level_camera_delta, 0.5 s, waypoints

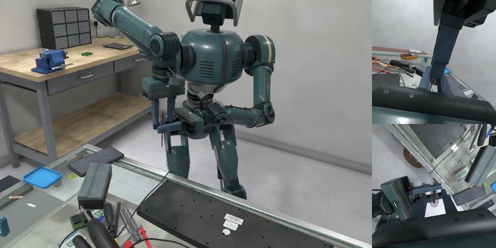R -46 354 756, 0 100 1, -83 0 -55, 36. L -56 380 751, -83 0 -55, -55 -1 83, 16. Camera 530, 2 44 90, 100 -6 0

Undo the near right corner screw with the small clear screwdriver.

R500500500500500500464 L500500500500500500484
